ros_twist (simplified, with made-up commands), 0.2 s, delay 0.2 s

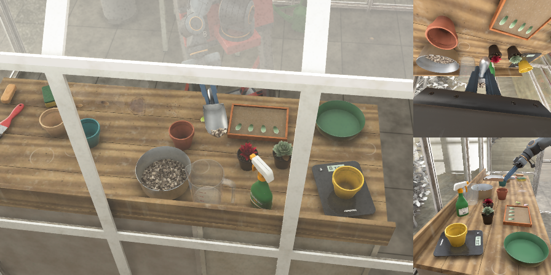R 562 -319 201, 71 -4 -71, 27 94 22, 18. Camera 1729 -769 1522, -60 22 -77, 38 92 -4

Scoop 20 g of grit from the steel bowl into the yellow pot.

twist: {linear: {x: 0.125, y: 0.239, z: 0.002}, angular: {x: -0.04, y: 0.02, z: -0.12}}
gripper: {position: 0.000}
